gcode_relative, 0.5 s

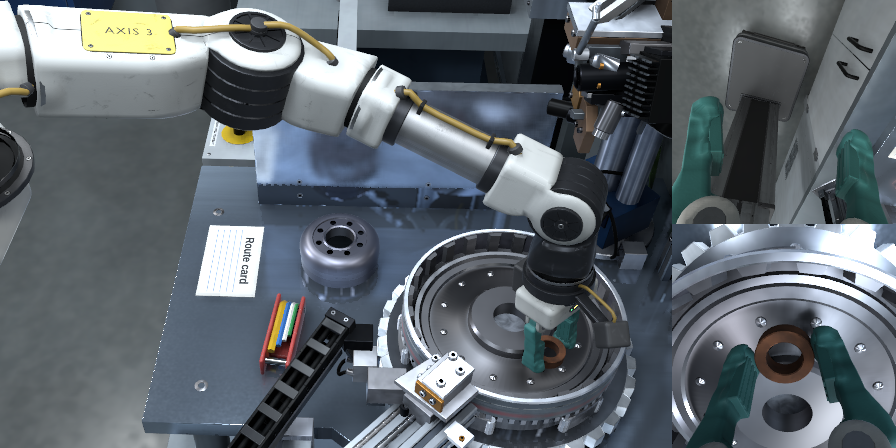R 58 -744 100, -11 -10 -99, -64 77 0, 34. L 402 -7 274, 0 0 -100, 0 -100 0, 72. Camera -452 -528 785, 71 2 -71, 3 -100 1

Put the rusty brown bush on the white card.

T1 G91 G1 X5.1 Y6.9 Z13.0 A0.0 B0.0 C0.0 S20.0
T2 G91 G1 X0.4 Y0.0 Z-0.1
